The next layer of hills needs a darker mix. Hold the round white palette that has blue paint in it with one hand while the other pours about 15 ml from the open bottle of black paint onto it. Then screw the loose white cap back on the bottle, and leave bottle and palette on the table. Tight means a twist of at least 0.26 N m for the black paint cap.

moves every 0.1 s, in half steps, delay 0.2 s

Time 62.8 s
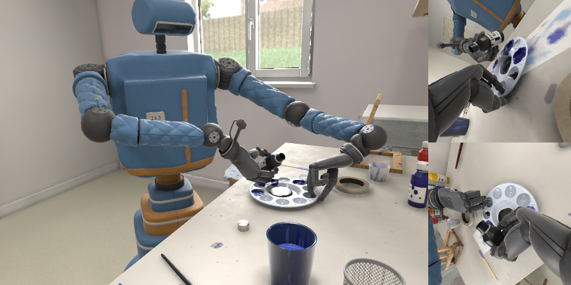C516 R539584465577519561525578443035t516518624i526570625m506571625r485569621e420542438 L569601441473591469594519473000t516465623i524442624m506455563r487458557e572554512

R461488446470500482500 L496462501t500511500i501490500m500501505r500501505
R451486432470500482500 L497446495500498500500m500502507r500502506
R444486425470500482500 L494434489500494500500m500501507r500502507
R440488423470500482500 L483438481504484503500i500498501m500500506r500501505e507484497
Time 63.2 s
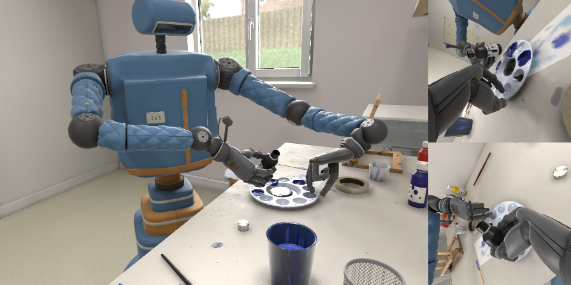C516 R531581452580522555536556425035t516518624i526570625m506571625r485569621e408546435 L569592440473591469595519474012t516474623i525433624m506457568r487459561e573552513

R436488424470502484500e427524502 L469454477507474507500m500499505e506494503
R432492427470504484500e423542515 L463474476507468507500r500500502
R427496431472506484500e422552525 L461486476507466507500
R422500438474508486500e424554534 L461490478509466507500
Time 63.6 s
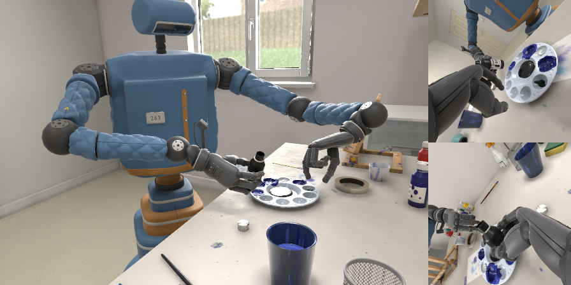C516 R520579436583524550540535416035t516518624i526570625m506571625r485569621e390552436 L565583436475592469597522488015t516476623i525431625m506456574r487460566e575551515

R419502444476510486500e429552540 L461492478509466507500
R424502451478510487500e437544541 L461490478507466507500
R431506458481510489500e450536537 L461490478507468507500
R444514466485508492500e465530533 L461490478507468507500
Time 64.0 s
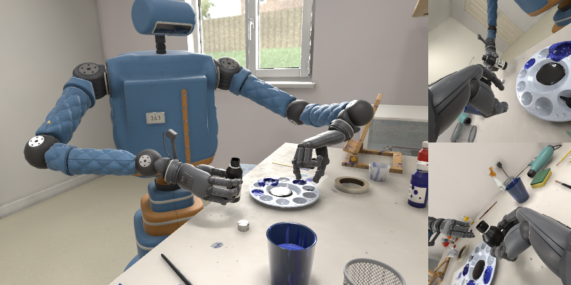C516 R503580422589524539537513408035t516518624i526570625m506571625r485569621e374563444 L556582430479593469595527516016t516476623i525431625m506456575r487460566e575554519

R457522474487506492500e478524527 L461492478507466507500
R474528484493504495500e493518519 L461492478507466507500
R489530494 L461492478507466507500
R498518502 L463490478507466507500
